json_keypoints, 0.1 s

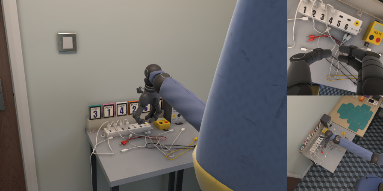R 818 -438 103, 18 -5 -98, -7 -100 4, 17, tips 0 -21 158, 15 19 160, -15 19 160. Base. Camera 47 349 602, 67 -67 -31, -69 -72 4
{"arm": {"points": [796.8, -431.8, 221.0, 819.2, -419.6, 102.3, 816.8, -456.3, 103.7], "thumb": [0.0, -20.6, 158.2], "index": [15.2, 18.5, 159.7], "middle": [-15.2, 18.8, 160.1]}, "base": [0.0, 0.0, 0.000]}

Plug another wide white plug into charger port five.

{"arm": {"points": [787.2, -455.0, 205.6, 791.5, -437.3, 85.5, 789.2, -474.4, 85.7], "thumb": [0.0, -21.0, 158.7], "index": [15.2, 19.5, 159.8], "middle": [-15.2, 19.1, 160.2]}, "base": [0.1, 0.0, 0.000]}
